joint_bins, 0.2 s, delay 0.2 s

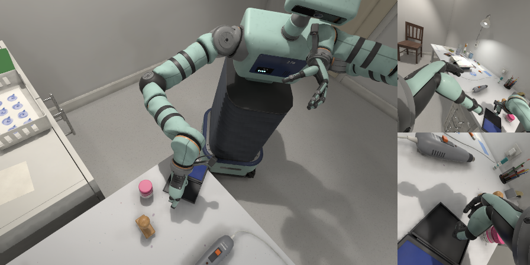R joints 67 64 -34 92 83 -100 82, 655 -323 20, -13 5 -99, 95 -29 -14, 16, tips 14 19 91, 15 58 92, 5 37 63. L joints 132 48 -63 139 100 -129 -139, 444 -41 316, 51 -75 -42, -83 -55 -3, 81, tips 13 10 103, 18 -89 104, 3 -89 105. Torso joints 90. Camera 909 -334 719, -58 7 -81, -6 99 13

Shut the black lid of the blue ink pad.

128 128 128 128 128 128 128 43 128 128 128 128 130 129 128 128 128 128 128 128 128 128 128 128 255 128 128 128 128 128 128 128 128 128 128
